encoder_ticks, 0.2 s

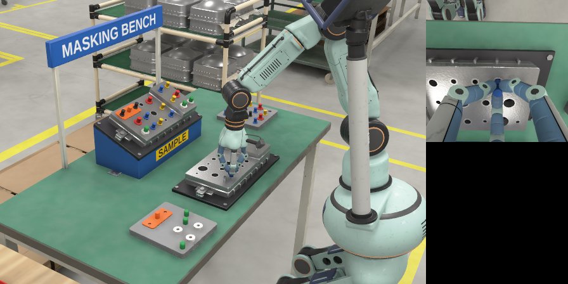R joints -40 7 119 -10 46 -15, 291 249 77, 0 0 -100, 48 88 0, 6, tips 0 -10 146, 10 6 145, -10 6 145. Torso joints 169. Base. Camera -379 1573 949, 43 -77 -46, -86 -51 4
1595,2133,3396,1939,2571,1877,6,0,-10,146,10,6,145,-10,6,145,169,0,0,2048

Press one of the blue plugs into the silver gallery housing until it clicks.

1597,2148,3403,1935,2551,1879,0,0,5,137,-10,-5,132,9,-5,133,169,0,0,2048
